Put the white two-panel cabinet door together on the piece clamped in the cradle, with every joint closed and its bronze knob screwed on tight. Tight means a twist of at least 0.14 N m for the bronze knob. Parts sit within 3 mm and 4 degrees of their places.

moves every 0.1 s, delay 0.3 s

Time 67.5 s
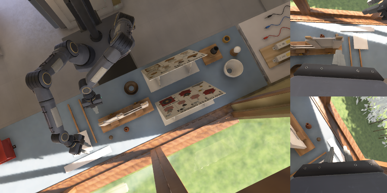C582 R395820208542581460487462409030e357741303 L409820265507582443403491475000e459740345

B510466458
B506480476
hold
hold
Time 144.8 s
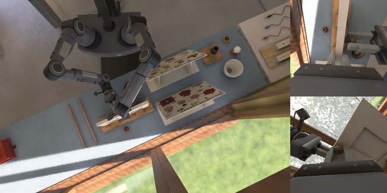C582 R451825271541500409464592484030e368773324 L464827270498600499458500591019e502757339

R500499501521499451500
R500499502521500451500
R500500502522500449500
R500500501521500450500
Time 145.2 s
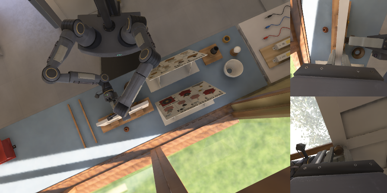C582 R451825271542500409535592516030e356790323 L464827270498600499459500591019e502757339

R500500501520500453500e487558511
R500499501513500470500
R500499501505500489500
hold
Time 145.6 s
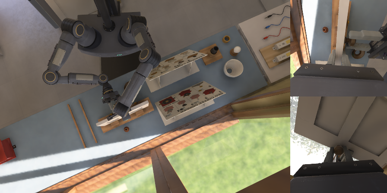C582 R451825271542500409585536539030e349814326 L464827270498600499459500591019e502757339

hold
R500500502499500500515
R500500502499500500510
hold
hold
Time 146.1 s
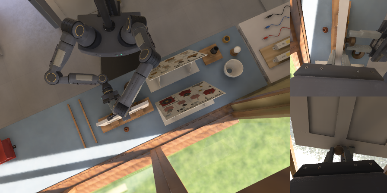C582 R451825271542500409588525540030e349817327 L464827270498600499459500591019e502757339

R500499501
hold
R500499501496500510500
R500499501488500529500
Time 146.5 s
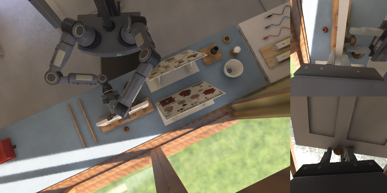C582 R451825271542499409588526540040e349818327 L464827270498600499459500591019e502757339

R500499501481500543500
R501499501479500548500
R500499501478501550500
R500499501478501550500
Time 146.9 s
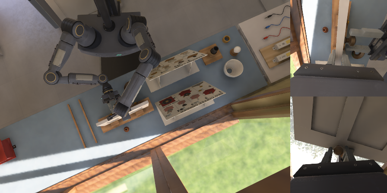C582 R451825271542500409577553535040e351805325 L464827270498600499459500591019e502757339

R500499501478500550500
R500499501478500550500
R500499501479501550500
R500499501479501549500
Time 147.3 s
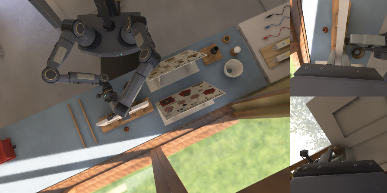C582 R451825271542499409518598507040e360783323 L464827270498600499459500591019e502757339

R500499501479500549500
R500500501478500550500
R500499501479501549500
R500499501478501549500
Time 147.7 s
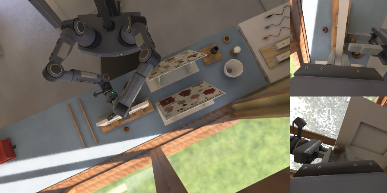C582 R451825271542499409447581475040e373767326 L464827270498600499459500591019e502757339

R500499501478501549500
R500499501478501550500
R500499501479501550500
R499500501479501550500
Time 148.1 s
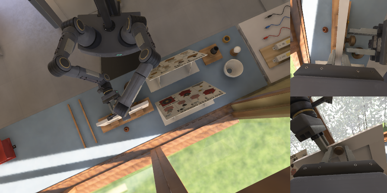C582 R451825271542499409410515458040e388757331 L464827270498600499459500591019e502757339

R500499501478500550500
R500500502478500550500e533494515
R500500501478501549500
R499500501478501550500
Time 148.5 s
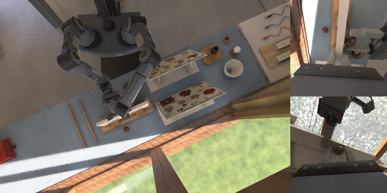C582 R451825271542500409428438467040e403751338 L464827270498600499459500591019e502757339

R500499501478501550500
R500499502478501549500
R500499501478500549500
R499499501478500549500
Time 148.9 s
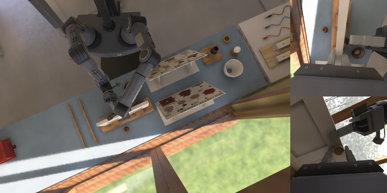C582 R451825271542500409492400496040e418750346 L464827270498600499459500591019e502757339

R499499501479501548500
R500500501478501549500
R500499501482501539500
R499499501490501521500
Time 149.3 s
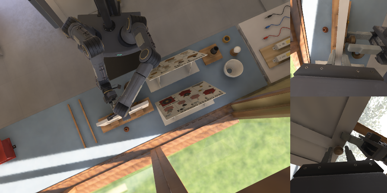C582 R451825271542500409560425528040e435754357 L464827270498600499459500591019e502757339

hold
R499500501500500500500
hold
hold
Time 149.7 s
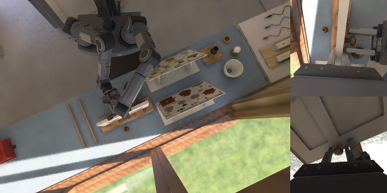C582 R451824271541499409586466539040e443759363 L464827270498600499459500591019e502757339

R499499501500500500460
hold
hold
hold
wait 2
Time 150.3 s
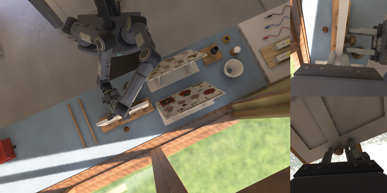C582 R451825271542500409585466539036e443758363 L464827270498600499459500591019e502757339

R499499502504500490500e490494492
R499499501513500471500
R499499501519500456500
R499499501522500450500
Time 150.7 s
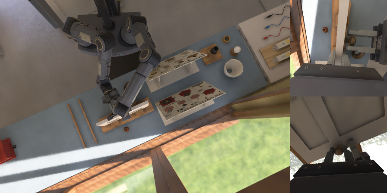C582 R451825271541500409585464539030e442757361 L464827270498600499459500591019e502757339

R500499501522499451500
R500499501521499451500
R500499502521500451500
R499499502522500450500
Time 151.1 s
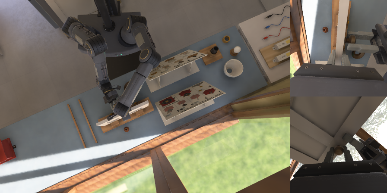C582 R451825271541500409544412520030e426751351 L464827270498600499459500591019e502757339

R500499501522499450500
R500499501521499451500
R500499501522499450500
R500499502522500451500
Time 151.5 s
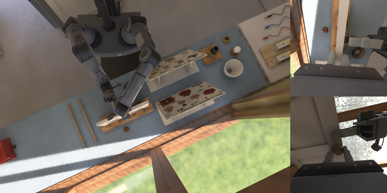C582 R451825271541500409473404488030e410750341 L464827270498600499459500591019e502757339

R499499502522500450500
R500500501521499450500e462516483
R500500501521499450500
R500499502522499451500
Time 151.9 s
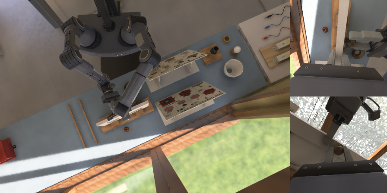C582 R451825271541500409418455463030e395753334 L464827270498600500459500591019e502757339

R500499502522499451500
R500500501522499450500
R500500501521499451500
R500499502521499451500
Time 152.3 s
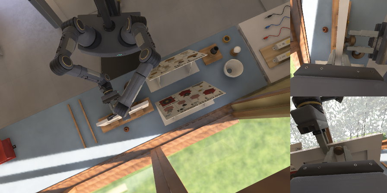C582 R451825270541500409414535461030e380762328 L464827270498600500458500591019e502757339

R500499502521499451500
R500499502521500450500
R500499502521500450500e469543496
R500499501521499450500
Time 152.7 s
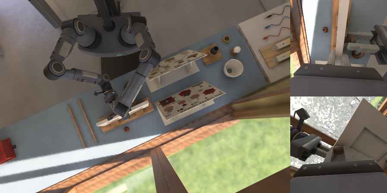C582 R451825270541500409463592484030e367774324 L464827270498600499459500591019e502757339

R500499501521499450500
R500499502521500451500
R500499502521500451500
R500499502521500451500
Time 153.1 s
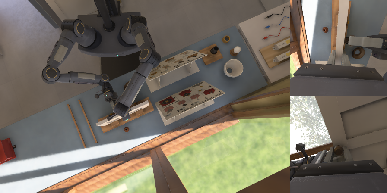C582 R451825270542500409536592516030e355793323 L464827270498600499459500591019e502757339

R500499501518500459500
R500499501509500479500
hold
hold
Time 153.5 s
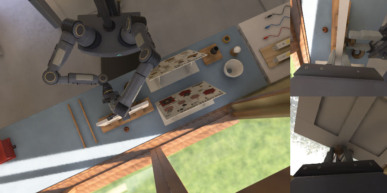C582 R451825270542500409585537539030e349815326 L463827270498600499459500591019e502757339

R500499501499500501515
R500499501499500501510
hold
R500499502500500500500
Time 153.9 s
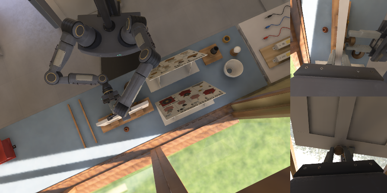C582 R451825270542500409588525540030e349817327 L463827270498600499459500591019e502757339

R500500501499500502500
R500500501492500518500
R500500501483500538500
R500499501479500547500
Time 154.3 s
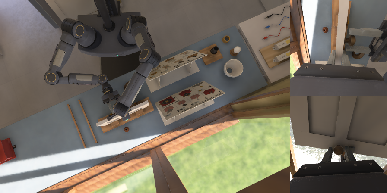C582 R451824271542500409588526540040e349816327 L463827270498600499459500591019e502757339

R500499501478501549500
R500499501478501551500
R500499501478501551500
R500499501479500549500
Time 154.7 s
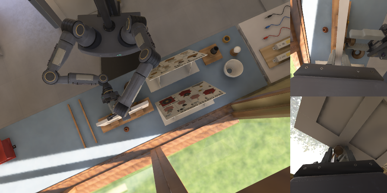C582 R451825270542499409560576527040e354796323 L464827270498600499459500591019e502757339

R500499501479500550500
R500499501479501549500
R500499501478501550500
R500499501479500549500
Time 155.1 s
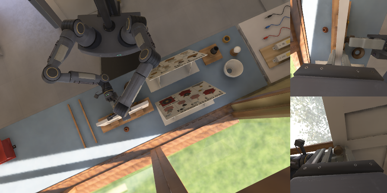C582 R451825270542499409491599495040e365776324 L464827270498600499459500591019e502757339

R500499501479500549500
R500499501478501549500
R500499501478501549500
R500499501478501550500e532484510
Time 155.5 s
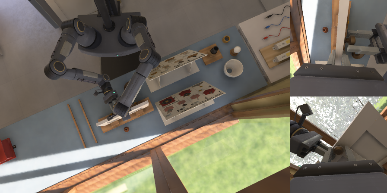C582 R451825270542500409428561466040e379762328 L464827270498600499459500591019e502757339

R500500502479501549500
R500500502479501549500
R500499501479500549500
R500499501478500549500
